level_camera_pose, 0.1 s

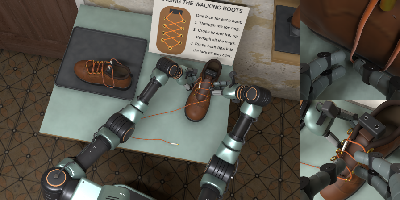R 285 1218 532, -49 74 46, 84 26 47, 11, tips 0 -14 145, 12 14 146, -12 13 147. L 215 1352 623, 57 82 10, -2 14 -99, 10, tips 0 13 145, 12 -14 147, -12 -14 147. Base. Camera 2144, 1 93 36, 100 -1 0
R571804383451574546584526547011t500500500i500500500m500500500 L554838406557582510498514401010t500500500i500500500m500500500 B500500500

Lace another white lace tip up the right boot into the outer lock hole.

Ri500500501 L554838405557582510498514401016t500506502
